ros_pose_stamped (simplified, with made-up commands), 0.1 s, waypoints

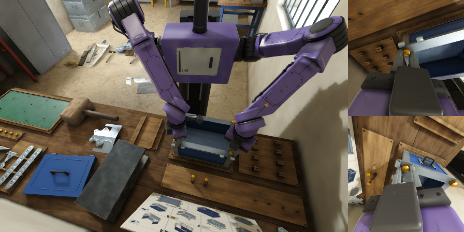R 450 -72 136, 0 0 -100, -93 -36 0, 23. L 487 161 137, 0 0 -100, -61 -79 0, 19. Base. Camera 815 -25 765, -62 -10 -78, -10 99 -4
right_pose: {position: {x: 0.4497, y: -0.0724, z: 0.1364}, orientation: {x: 0.825, y: -0.565, z: -0.001, w: 0.001}}
right_gripper: {position: 0.0231}
left_pose: {position: {x: 0.4867, y: 0.1611, z: 0.1369}, orientation: {x: 0.947, y: -0.322, z: 0.000, w: 0.001}}
left_gripper: {position: 0.0193}
base: {forward: 0.0000, left: 0.0000, turn_left: 0.000}

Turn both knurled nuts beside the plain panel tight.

right_pose: {position: {x: 0.4451, y: -0.0753, z: 0.1363}, orientation: {x: 0.947, y: -0.320, z: 0.000, w: 0.001}}
right_gripper: {position: 0.0272}
left_pose: {position: {x: 0.4848, y: 0.1566, z: 0.1368}, orientation: {x: 0.998, y: -0.057, z: 0.000, w: 0.002}}
left_gripper: {position: 0.0275}
